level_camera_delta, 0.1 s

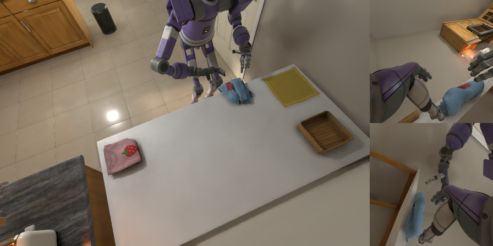R 144 1003 870, 55 3 -83, 80 -30 52, 88, tips 15 -5 124, 21 99 125, 4 98 126, -13 99 122. L 313 956 910, -13 45 -88, 8 89 45, 88, tips 15 5 125, 22 -98 126, 4 -99 125, -13 -99 122. Base. Camera 1833, -8 88 47, 100 9 0

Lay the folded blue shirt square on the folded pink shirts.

R497500498512500486499t500500500i500500500m500500500r500499500 L491506504496497500499t500500500i500500500m500500500r500500500 B500500500
